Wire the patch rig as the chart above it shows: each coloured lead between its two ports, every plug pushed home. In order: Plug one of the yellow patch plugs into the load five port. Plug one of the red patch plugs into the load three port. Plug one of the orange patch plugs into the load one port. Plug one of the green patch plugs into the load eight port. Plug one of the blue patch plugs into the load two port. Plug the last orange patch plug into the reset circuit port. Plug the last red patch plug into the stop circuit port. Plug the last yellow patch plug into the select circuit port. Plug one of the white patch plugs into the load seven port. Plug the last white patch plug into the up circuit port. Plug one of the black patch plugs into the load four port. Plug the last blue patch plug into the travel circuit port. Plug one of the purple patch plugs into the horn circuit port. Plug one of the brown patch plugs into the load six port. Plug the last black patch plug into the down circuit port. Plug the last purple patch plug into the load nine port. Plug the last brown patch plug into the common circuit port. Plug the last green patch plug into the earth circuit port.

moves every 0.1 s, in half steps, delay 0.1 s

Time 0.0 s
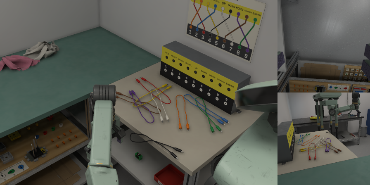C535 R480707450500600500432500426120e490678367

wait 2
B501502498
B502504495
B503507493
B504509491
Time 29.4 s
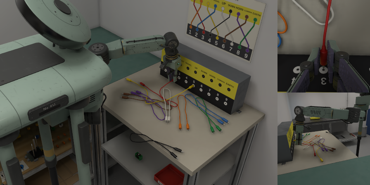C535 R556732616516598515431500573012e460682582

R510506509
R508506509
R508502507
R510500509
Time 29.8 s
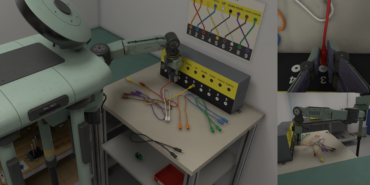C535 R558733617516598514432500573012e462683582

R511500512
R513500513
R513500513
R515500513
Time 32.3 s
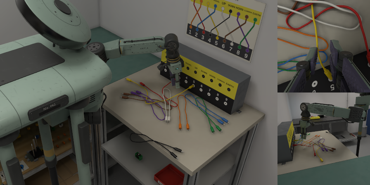C535 R558727591521598504486499599021e456682582

R502502410499592504500e518516502
R502500410499594502500e525518502
R502498410499592502500e534514501
R503498408499592502500e538514500
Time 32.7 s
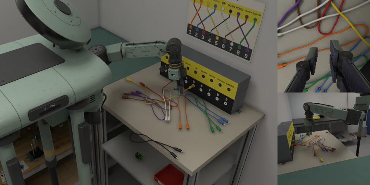C535 R558727572517598491551499586021e460685583

R502500404499594502500e545512498
R501500401501590503500e550506495
R501502395502588501500e559506492
R503504402502576501500e558508492
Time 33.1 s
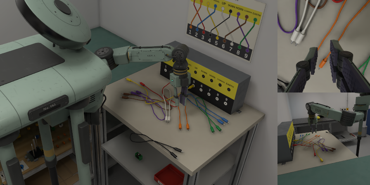C535 R558727552506599484594500535021e469688582

R500510422500554500500e545506492
R500512449499534502500
hold
R501500496
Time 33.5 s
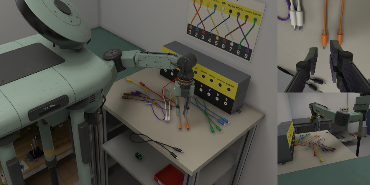C535 R558728535499599484600500493021e478689580

hold
R500500500
R501514503
R501540509499500497500
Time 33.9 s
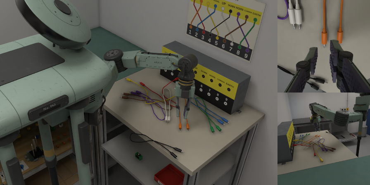C535 R558729534498599484600500492021e479689580

R501558509
R500562506
R501552503500498500500e494524504
R501536503e496512501
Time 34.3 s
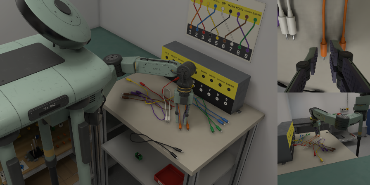C535 R559740536499599483600499492021e477696581

R499522502
R500512500
R500506500
hold
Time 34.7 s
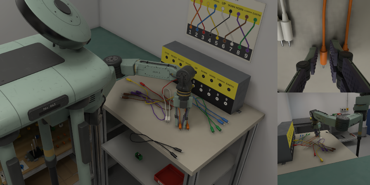C535 R559744536500599483600499493020e477698581

R500504500500500500479
hold
hold
hold
hold
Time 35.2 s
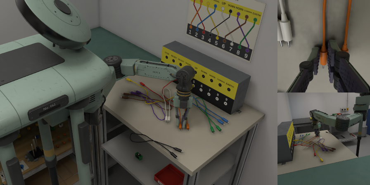C535 R559744536500599483600499493013e477698581

hold
hold
hold
R496472505499496502500
R491442514499488502500
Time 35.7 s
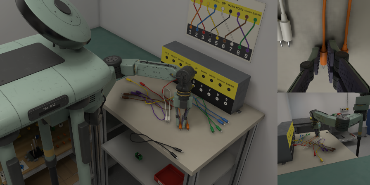C535 R559744536500599483600499493012e477698581

R480422542500468500500e462456506
R467426569498448499500e436458508
R457438593497432501500e415466508
R451450604497422501500e410476504
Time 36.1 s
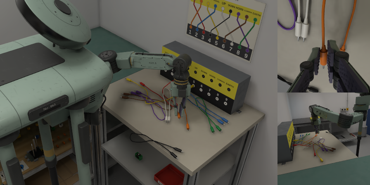C535 R554729547505598483598499521012e464689583

R452464606498416499500e408478499
R452472613498410499500e413478495
R452484613498408499500e421482491
R453494615498406499500e428488489
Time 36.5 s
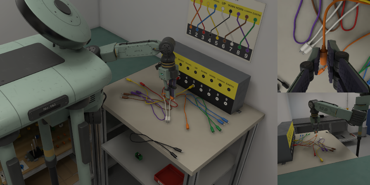C535 R545722567513598486573500568012e450686582

R455502618500402500500e437490488
R457506616501404498500e449488487
R459512619501406498500e459488489
R464514621501408498500e475488492
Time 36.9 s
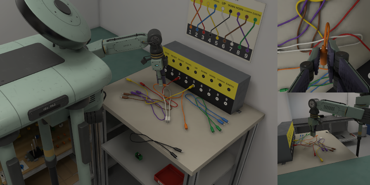C535 R536722591520598496513501599012e437684580

R475520620503414499500
R490526619502424501500
R510534617502434501500
R526538607503444499500e561504514
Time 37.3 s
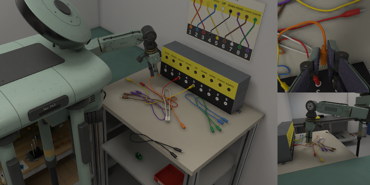C535 R531727619518598509448502585012e439683580

R536534581503466499500
R539524555504486499500
R527514526
hold
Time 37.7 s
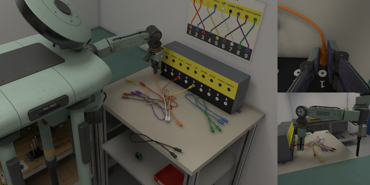C535 R537732634516598514431501572012e448685582

hold
hold
R503500499
hold
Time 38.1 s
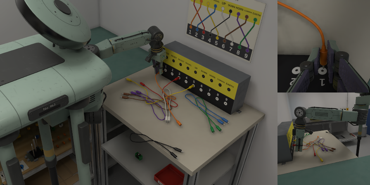C535 R538733635516597515431500573012e449685582

R503500499
hold
hold
R502500501
hold
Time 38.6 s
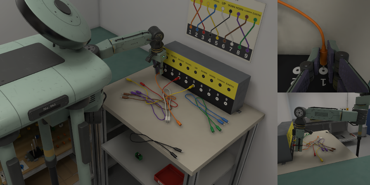C535 R538733635516598515431500573012e450685582

hold
R503500503
R508500509499502502500
R510502509
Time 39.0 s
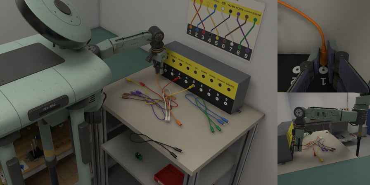C535 R539733635516598515431500573012e450685582

R508504509
R508504509
R510500509
R511500510
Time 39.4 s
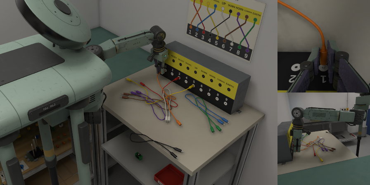C535 R541733637515598514432500573012e455685583

R513500513
R513500513
R515500513
hold
